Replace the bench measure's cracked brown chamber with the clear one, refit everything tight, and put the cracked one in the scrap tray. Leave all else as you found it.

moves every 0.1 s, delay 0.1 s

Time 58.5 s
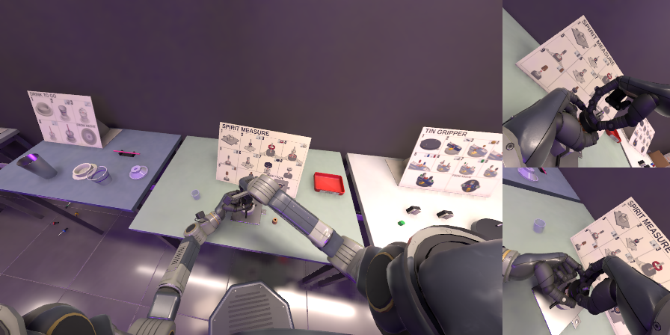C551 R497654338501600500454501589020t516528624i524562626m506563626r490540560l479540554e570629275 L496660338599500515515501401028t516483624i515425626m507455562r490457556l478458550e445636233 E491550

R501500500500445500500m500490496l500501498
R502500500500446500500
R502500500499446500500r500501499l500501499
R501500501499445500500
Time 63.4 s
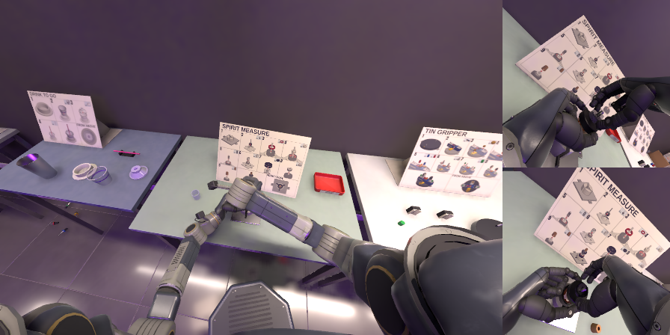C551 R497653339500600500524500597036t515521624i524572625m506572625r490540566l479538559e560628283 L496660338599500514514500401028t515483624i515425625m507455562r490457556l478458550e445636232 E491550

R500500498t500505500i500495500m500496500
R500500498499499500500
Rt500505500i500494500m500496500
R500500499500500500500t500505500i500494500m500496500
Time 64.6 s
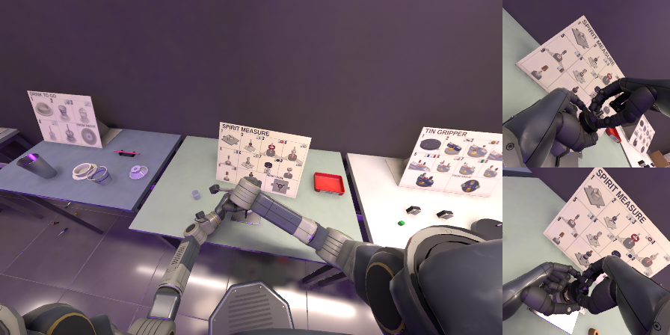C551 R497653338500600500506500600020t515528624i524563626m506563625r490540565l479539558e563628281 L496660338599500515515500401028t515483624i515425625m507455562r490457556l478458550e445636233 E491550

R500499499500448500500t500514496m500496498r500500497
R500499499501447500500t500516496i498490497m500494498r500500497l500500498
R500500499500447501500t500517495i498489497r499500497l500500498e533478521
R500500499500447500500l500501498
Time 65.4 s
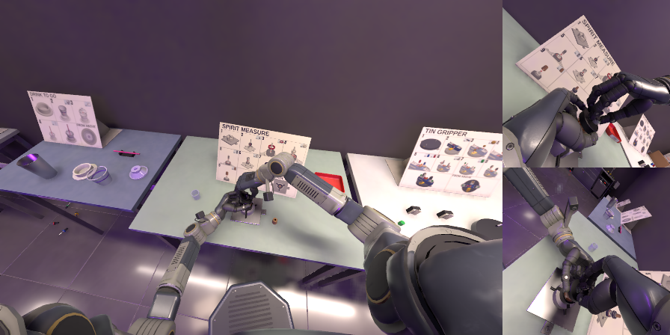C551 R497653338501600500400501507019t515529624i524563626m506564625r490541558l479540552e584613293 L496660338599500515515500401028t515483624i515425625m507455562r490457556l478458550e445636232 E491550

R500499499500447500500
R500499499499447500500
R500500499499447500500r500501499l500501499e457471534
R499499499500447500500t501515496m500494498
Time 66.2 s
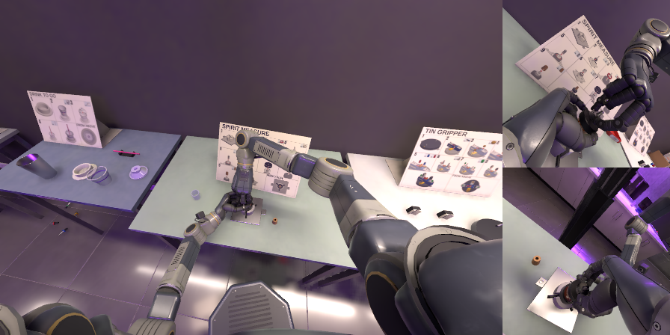C551 R498653338499600500497500400020t514528624i524563626m506564625r490543556l478542550e552592318 L496660338599500515515500401028t515483624i515425625m507455562r490457556l478458550e445636232 E491550

R500499499501459500500
R500499499500471500500
R500498499500484500500
R500497498t502512497i499493498m499496499
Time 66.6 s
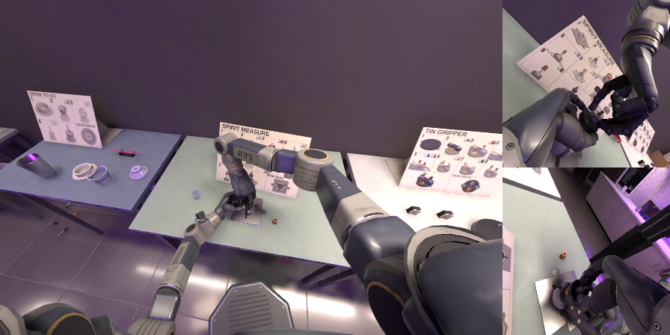C551 R498653338500600500556500417020t514528624i524563626m507564625r490543556l478542550e541587319 L496660338599500515515500401028t515483624i515425625m507455562r490457556l478458550e445636232 E491550

hold
hold
R501499499
hold
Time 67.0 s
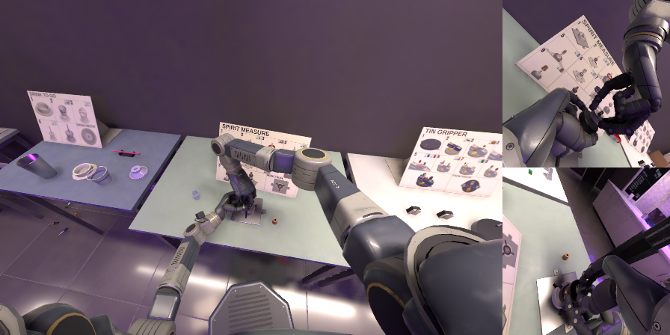C551 R497652338500600500560500420020t515528624i524563626m506564625r490543556l478542550e541586319 L496660338599500515515500401028t515483624i515426625m507455562r490457556l478458550e445636232 E491550

hold
hold
hold
R501499499
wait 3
R500493499500504500500
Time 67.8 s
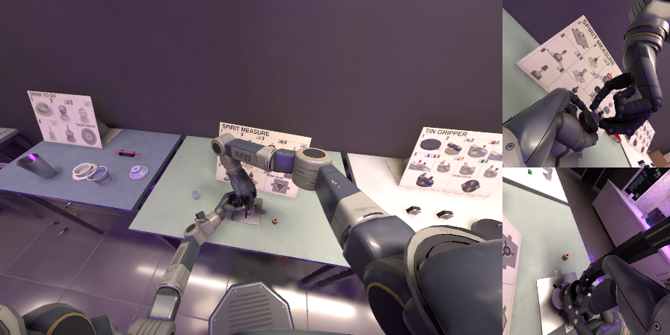C551 R498652338500600500559500420020t515528624i524563626m506564625r490543556l478542550e541586319 L496660338599500515515500401028t515483624i515425625m507455562r490457556l478458550e445636232 E491550

R500487499500508500500e504490504
R501485499500510500500e507486505
R501485496500513500500e510490504
R506485483500524500500e530494504
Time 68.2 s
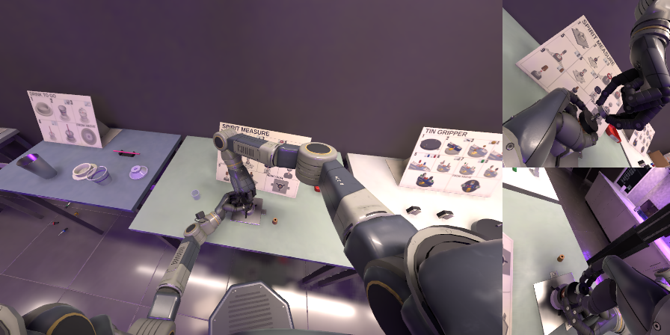C551 R498647338500600500549500413020t515528624i524563626m506564625r490543556l478542550e543583321 L496660338599500515515500401028t515483624i515426625m507455562r490457556l478458550e445636232 E491550

R511487467500536500500e553496502 L500498499
R517498455500543500500t502513497i498492498m500495498e569507492 L500491499
R519511448499547501500t502515496i498491497m500494497e573529476 L500484499
R515528453499551501500t502516495i498490496m500493497 L500479499t502482497
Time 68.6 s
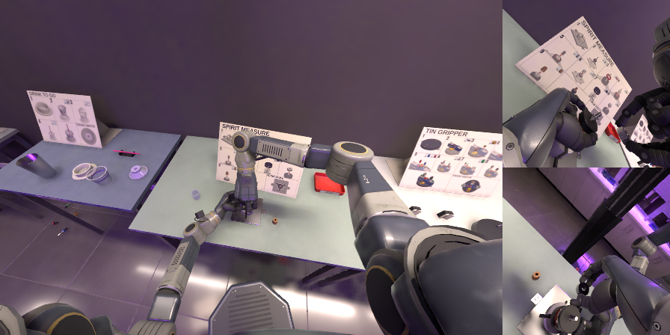C551 R503645323501600501496501400020t515528624i524563626m506564625r490543556l478542550e564582320 L496658338599500515515500401028t514483624i515425625m507455562r490457556l478458550e446636231 E491550

R510542465500554501500t502517495i498489496 L501479499
R505552478499553501500i498490497e545543445 L500480499
R501555489499549501500e530537447 L499481499
R500549496500540501500 L499488499500500499500
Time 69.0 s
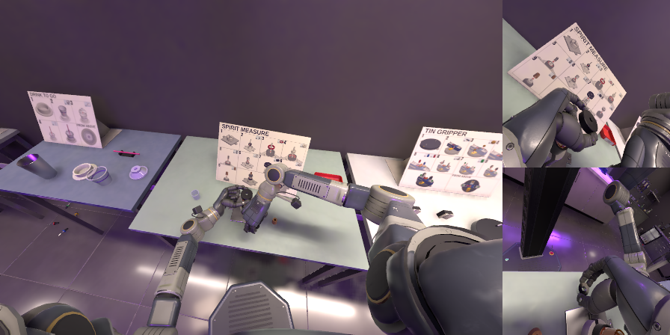C551 R507665310500600500426500433020t515529624i524563626m506563624r490543556l478542550e590601300 L496649338599501515515500401028t514483624i515425625m507455562r490457556l478458550e447636229 E491550

R499539498501530501500
R499525499501516500500
R500513499
R500506499t502515496i499491497m500495498
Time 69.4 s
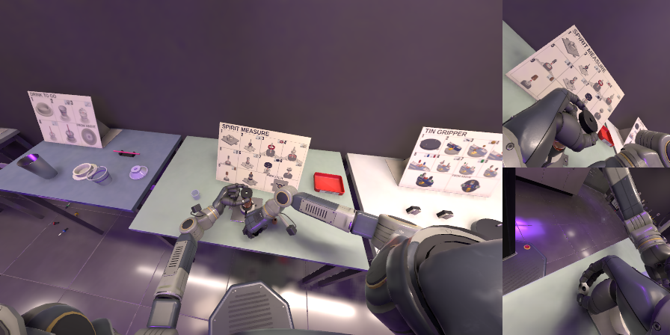C551 R506679310500600500406500465020t515529624i524563626m506563624r490543556l478542550e594612285 L496647338599500515515500401028t514483624i515425625m507455562r490457556l478458550e448636229 E491550

R500502499500500500500t501512497i499492498m500496499
hold
hold
Rt501506499i499496499m500498499 L486496497
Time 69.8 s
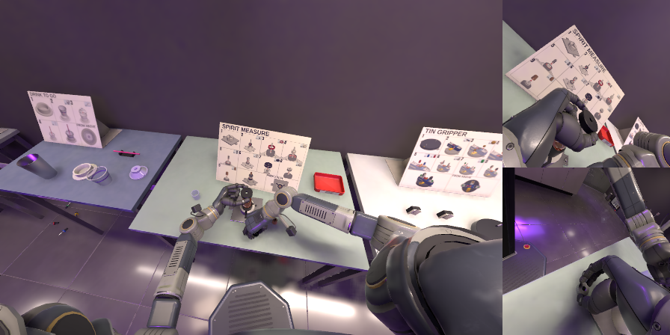C551 R507680310500600500406500465020t514528624i524563626m506564625r490543556l478542550e594612284 L496647338599500515515500401028t514483624i515425625m507455562r490457556l478458550e448636228 E491550

Rt501500500i500500499m500499500 L470493494
Rt500499500i500501500m500501500 L458495487500501500500
R500497499t500498500i500503500m500503500 L454499478500503500500
R500486499t500497500i500504500m500504500 L465504464500506500500
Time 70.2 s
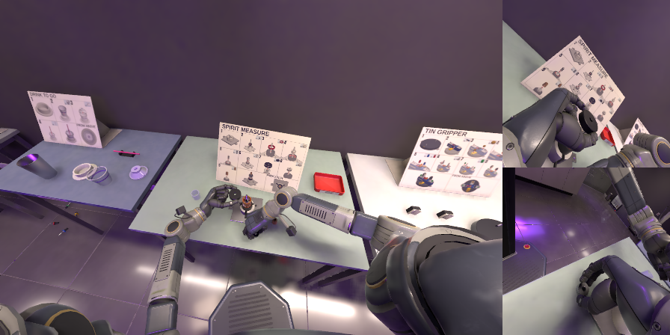C551 R507680310500600500406500465023t514526625i524564626m506565625r490543556l478542550e594612284 L482646334599500514514500401028t514483624i515426625m507455562r490457556l478458550e451636227 E491550

R500472499t500493500i500509500m500508500r500499502l500499501 L479506451501509500500
R500459500t500485500i500516500m500515500r500496504l501498505e509484511 L487508445501510500500
R499450502500501500500t501486500i499516500m500515500r500499505l500499504 L490508445500510500500
R497447506500503500500r500499503l501498504 L492506454500509500500
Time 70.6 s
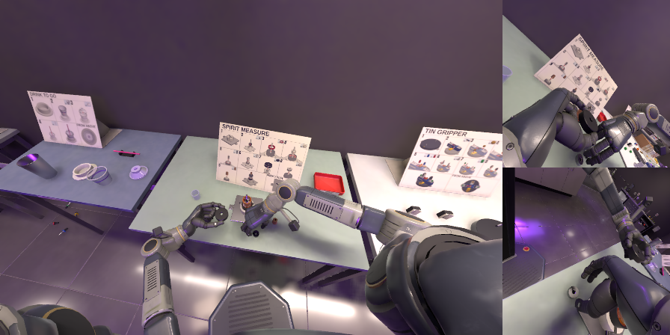C551 R507666310500600500406500465047t514516625i524578626m506578625r490541559l478540553e597608286 L473649313600500503503500400028t514483624i515426625m507455562r490457556l478458550e459634222 E491550

R495448513500506500500r500500502l501499504 L493504465501508500500
R491456524499510500500i500501500r500500502l501499504e497482521 L496503481t503482497
R488466534499515500500r500500502 L499501493
R485482543500519500500r500500502 L500500499500501499500
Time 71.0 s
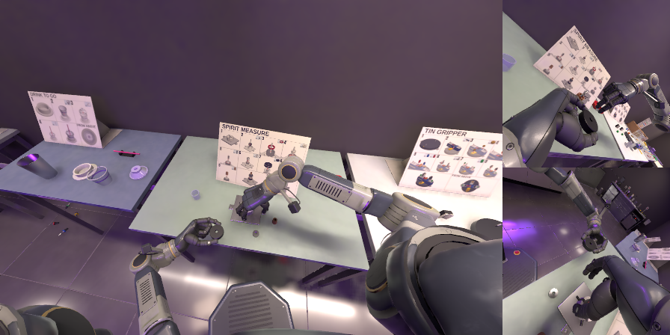C550 R504646319500600500403500477060t515509625i523585626m506584625r490541562l479539558e598601294 L471650301600500495495500400028t515483624i515426625m507455562r490457556l478458550e464633220 E491550

R484496546501521500500r500500502l500500501
R487507537500519500500r500500502e487500511
R492513524500516500500r500500502e492502505
R497510511501509500500
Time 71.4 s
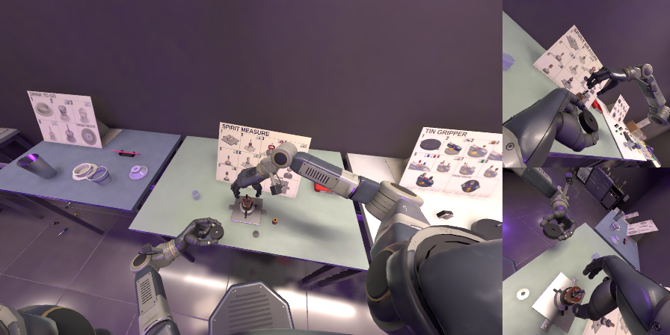C551 R498645336500600499400500506060t515509625i524585626m506584625r490541565l479539559e592598301 L471650300600499494494500400028t516483624i515426625m507455562r490457556l478458550e464633220 E491550

hold
R500500499
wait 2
Lt500482497
R499500499
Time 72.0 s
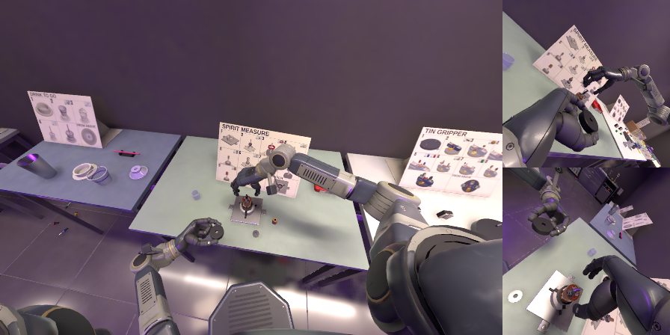C551 R497646338500600500401500511060t515509625i524585626m506584625r490541566l479539559e591599301 L471650300600500494494500400028t516483624i515426625m507455562r490457556l478458550e464633220 E491550

hold
R499500499500501500500
hold
R500500498
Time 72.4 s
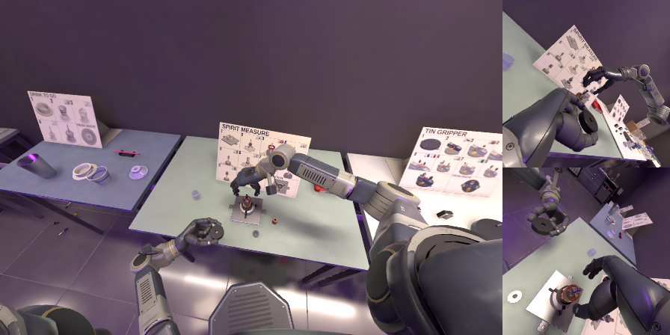C551 R497647338500600500401500511060t515509625i524585626m506584625r490541566l479539559e591599301 L471650300600500494494500400028t515483624i515426625m507455562r490457556l478458550e464633220 E491550

hold
R500505499t500505500i500496500m501495500
R500516499
R500525498i500496500m500495500
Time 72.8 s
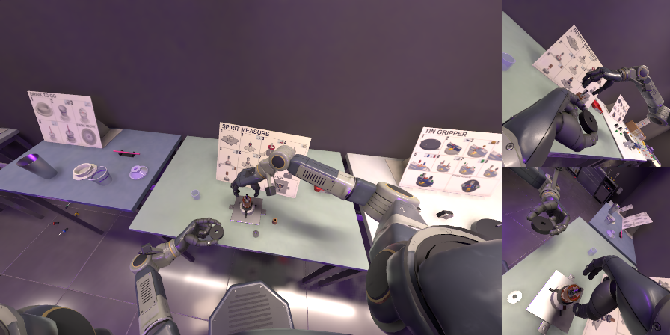C551 R497650338500600500401500511053t515513625i524582626m507580625r490541566l479539559e590601300 L471650300600500494494500400028t515483624i515426625m507455562r490457556l478458550e464633220 E491550

R500528499t500504500i500495500m500495500
R500524499t500504500i500495500m500495500
R500517499t500504500i500495500m500495500
R500510499t500504500i500494500m500495500e499501500
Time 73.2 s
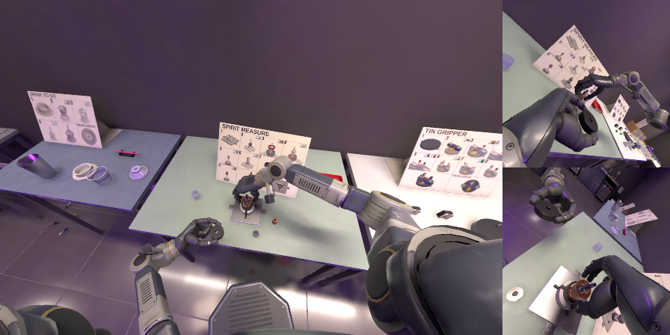C551 R497661338500600500401500511043t515517625i524576626m506574625r490541566l479539559e589606297 L471650300600500494494500400028t515483624i515426625m507455562r490457556l478458550e464633220 E491550

Rt500504500i500494500m500495500
Rt499504500i500494500m500495500
Rt499504500i500494500m500495500
Rt499500500i500493500m500501500
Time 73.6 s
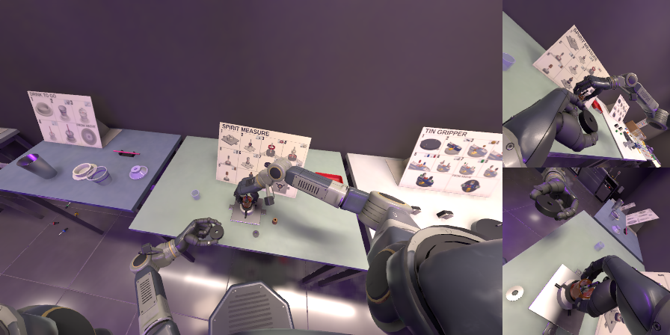C551 R497662338500600500401500511035t515520625i524570626m506570625r490541566l479539559e589605298 L471650300600500494494500400028t515483624i515426625m507455562r490457556l478458550e464633220 E491550

Rt501505499i500497499m500498499
Rt501511497i499497498m500496498r500500498l500501498
Rt501513497i499496498m500495498r500500497l501500497
R500497499t501511498r500500497l501501497
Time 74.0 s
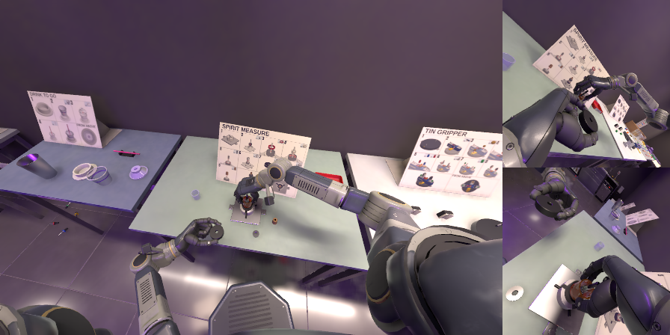C551 R497662338500600500401500511033t515521624i524569625m506569625r490541565l479539558e589605298 L471650300600500494494500400028t515483624i515426625m507455562r490457556l478458550e464633220 E491550

R500492499r500500497l501501497
R500483499i499494499r500500497
R499473498r500500497l500500498
R499465499
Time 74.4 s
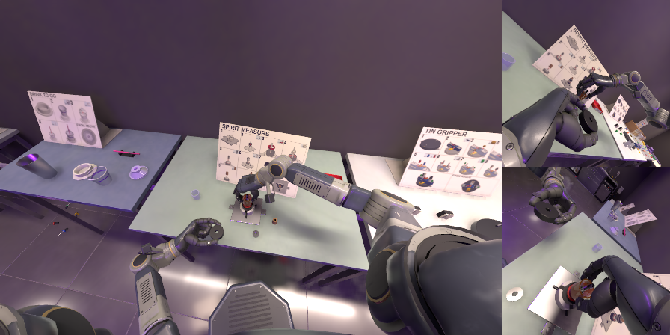C551 R497655338500600500401500511032t515521624i524568625m506569625r490541560l479540555e590603299 L471650300600500494494500400028t515483624i515426625m507455562r490457556l478458550e464633220 E491550

R500459499r500501497l500500498e504482511
R512460497500501500500e513482504
R533468495500505500500e526487487
R551479494500508500500t501512498m500495499r500501498l500501498e536495469
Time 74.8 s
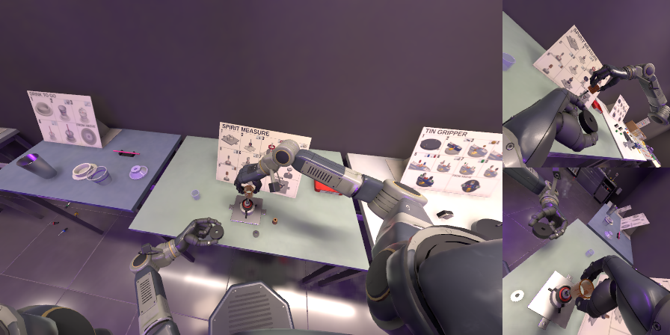C551 R501640337500600500401500513032t515521624i524568625m506569625r490541558l479540553e593597301 L471650300600499494494500400028t515483624i515426625m507455562r490457556l478458550e464633220 E491550

R561492493500509500500t501513498i499493499m500494499e537501456
R564501492499510500500t501514497i499492498m499493498e534504449
R565504492499510500500r499501499l500501500e528503446
R564505493499510499500l500501500e522502447
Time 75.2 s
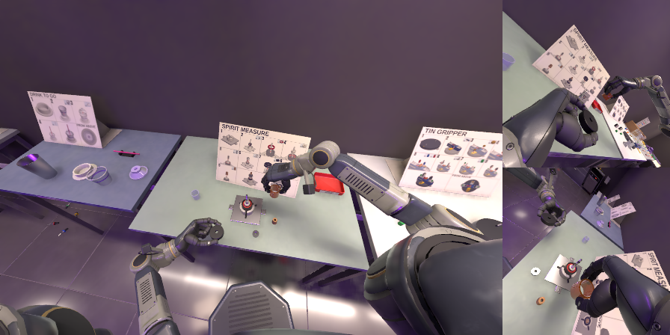C551 R527637335500600500404499528032t515522624i524568626m506569625r490542556l478541551e609597283 L471650300600500494494500400028t515483624i515426625m507455562r490457556l478458550e464633220 E491550

R564505495500510499500i499493498e516500450
R564506499500510500500e511499456
R565506504500511500500t501512498i499494499m500495499e507498465
R563508511499512499500t501510498i500495499
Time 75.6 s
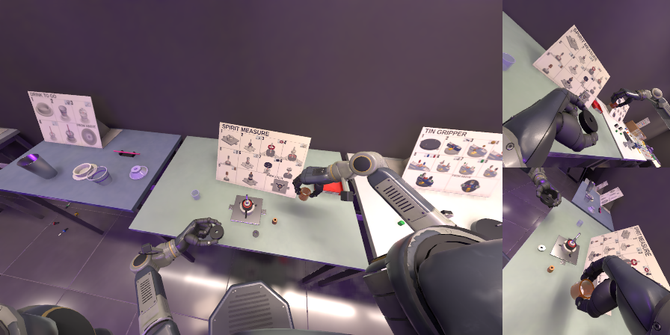C550 R556639334499600501410499543032t515522624i523568625m506569625r490543556l478542551e616598260 L471650301600500494494500400028t515483624i515426625m507455562r490457556l478458550e464633220 E491550

R560510519499512499500m501496499
R554511530500511499500e501497508 L499500499
R546512540500511499500m500495498e500495523
R539514547500511499500t501512498i499494498m500494498e497495533
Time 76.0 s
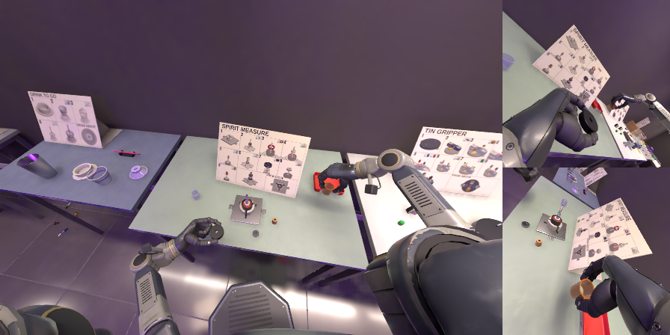C550 R584645348500600499420500560032t515522624i524568626m506569625r490543556l478542551e617596259 L471650301600500494494500400028t515483624i515426625m507455562r490457556l478458550e463633220 E491550

R535516550501511499500t501514497i499493498e494496539
R531522548501511499500m500493498e490498540
R527530544501511499500e485502539
R519535533501510499500e483506532
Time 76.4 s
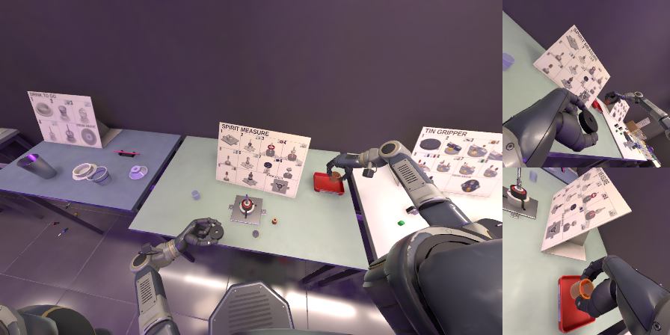C551 R597653366499600499429500571032t515522624i524568625m507569625r490543556l478542551e614595272 L470650300600500494494500400028t515483624i515426625m507455562r490457556l478458550e463633220 E491550

R509534518501508499500
R503525507501506499500
R500511501
Rt501512498i499494499m499494498
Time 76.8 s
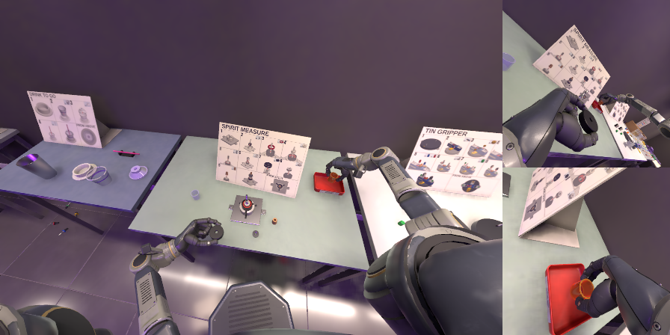C551 R602666373500600499437500578032t515522624i524568625m507569625r490543556l478542551e608598281 L470650300600500494494500400028t515483624i515426625m507455562r490457556l478458550e464633219 E491550

Rt500510498i499495499m500495498
hold
hold
hold
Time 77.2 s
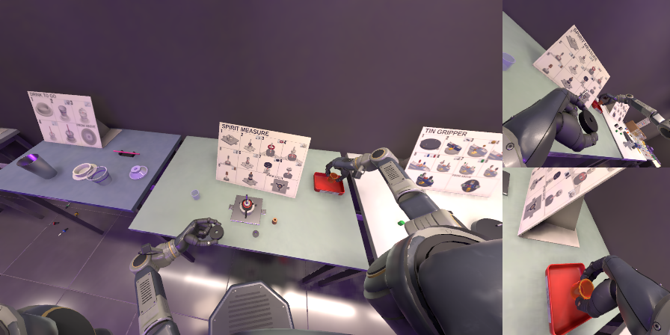C551 R602666374500600500437500578032t515521624i524568625m507569625r490543556l478542551e608599281 L471650300600500494494500400028t515483624i515426625m507455562r490457556l478458550e464633220 E491550

R498497499
hold
R499498499
hold
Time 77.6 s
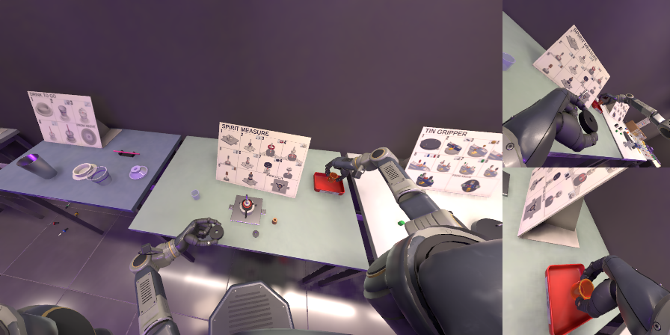C551 R602666374500600500437500578032t515521624i524568625m507569625r490543556l478542551e608599281 L471650300600500494494500400028t515483624i515426625m507455562r490457556l478458550e464633220 E491550

hold
R497513499
R496525499
R496523499
R498513499
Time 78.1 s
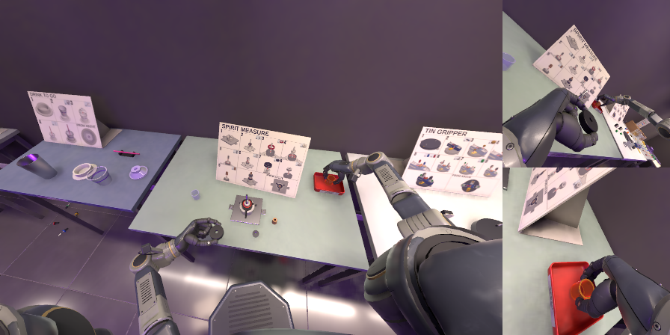C551 R601673374500600500437500578032t515521624i524568625m507569625r490543556l478542551e606601282 L471650300600500494494500400028t515483624i515426625m507455562r490457556l478458550e464633220 E491550

R499505498
R499501498
Rt502510499
hold
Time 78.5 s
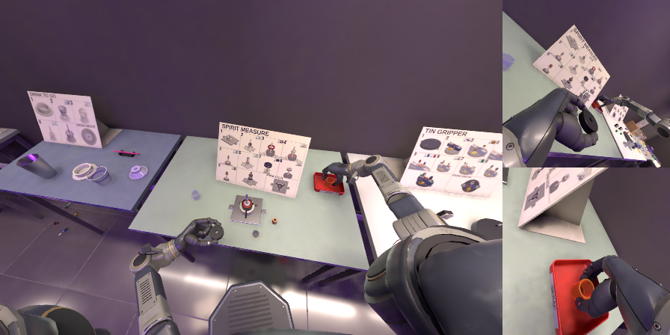C551 R601676374500600500437500578032t515521624i524568625m507569625r490543556l478542551e604603283 L471650300600500494494500400028t515483624i515426625m507455562r490457556l478458550e464633220 E491550

Rt501508499i499496499m500497499
Rt500503499i500499500m500499500
R499499499500499500500t499499500i500501500m500501500
Rt499498500i500502500m500502500
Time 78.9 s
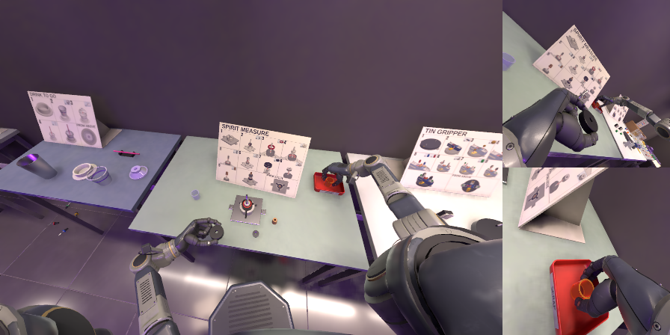C551 R601676374500600500437500578034t516520624i524569626m507569625r490543556l478542551e604603283 L471650300600500494494500400028t515483624i515426625m507455562r490457556l478458550e464633220 E491550

R499496499t499497500i500503500m500503500
R499484499500501500500t500496500i500504500m500504500
R499468497t500489500i500513500m500512500r500498504l501498503e514488491
R494453491t500492500i500512500m500512500r500499504l500499503e521484482
